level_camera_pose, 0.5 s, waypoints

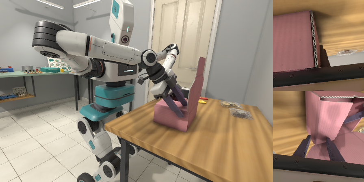R 204 192 510, 65 76 11, 48 -51 71, 55. L 324 259 687, 64 63 -44, 56 0 83, 9. Base. Camera 1090, 1 24 97, 100 -5 0
R551548378565576511548449571055 L581565422564563456556500583009 B500500500

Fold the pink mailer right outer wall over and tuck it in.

R552554379561577483555474580055 L582566422566561456556500583009
